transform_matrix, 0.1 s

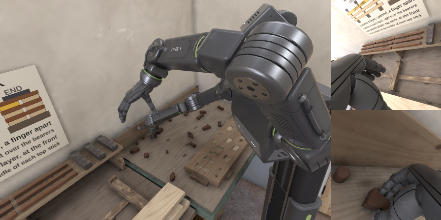R 487 -583 39, -1 0 -100, -7 -100 0, 22, tips 13 21 105, 20 55 106, 5 56 105, -8 33 56, -18 33 50. L 485 5 538, 0 0 -100, -100 0 0, 81, tips 13 10 103, 18 -89 104, 3 -90 105, -11 -90 102, -24 -88 86. Base. Camera 422 556 837, -3 -88 -47, -99 10 -11
right matrix: 0.997 -0.074 -0.008 0.487 -0.074 -0.997 0.001 -0.583 -0.008 0.000 -1.000 0.039; gripper: 0.022; thumb: 0.013 0.021 0.105; index: 0.020 0.055 0.106; middle: 0.005 0.056 0.105; ring: -0.008 0.033 0.056; little: -0.018 0.033 0.050
left matrix: 0.001 -1.000 -0.002 0.485 -1.000 -0.001 0.002 0.005 -0.002 0.002 -1.000 0.538; gripper: 0.081; thumb: 0.013 0.010 0.103; index: 0.018 -0.089 0.104; middle: 0.003 -0.090 0.105; ring: -0.011 -0.090 0.102; little: -0.024 -0.088 0.086
base: 0.000 0.000 0.000

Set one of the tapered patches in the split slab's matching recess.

right matrix: 0.997 -0.074 -0.007 0.487 -0.074 -0.997 0.000 -0.583 -0.007 0.000 -1.000 0.039; gripper: 0.013; thumb: 0.013 0.024 0.104; index: 0.020 0.051 0.106; middle: 0.005 0.051 0.105; ring: -0.009 0.033 0.055; little: -0.018 0.033 0.051
